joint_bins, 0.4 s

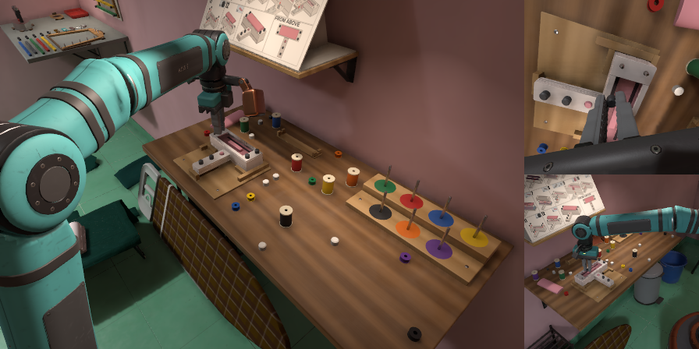R joints -31 11 88 0 82 94, 665 367 94, 0 0 -100, 89 46 0, 12. Camera 214 -334 588, 51 59 -63, 74 -67 -3

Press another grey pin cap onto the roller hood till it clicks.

125 131 127 128 126 131 0
